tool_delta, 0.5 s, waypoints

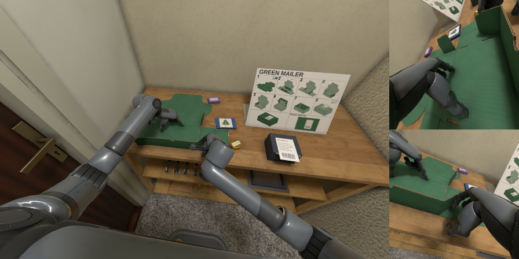R 48 582 373, -26 95 14, 30 -5 95, 26, tips 18 17 122, 26 75 122, 6 44 73, -13 40 65. L -125 602 526, -1 100 1, -89 0 -45, 70, tips 17 11 121, 29 -106 124, 6 -44 75, -13 -41 67. Base. Head 8 50. Camera 616, 0 76 64, 100 0 0

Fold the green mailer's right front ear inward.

R527507499496478478479t500510492i500492490m500500499r500500498 L501502519500501500485t499495501i500498499m500500500r500500500 B500500500 E501500
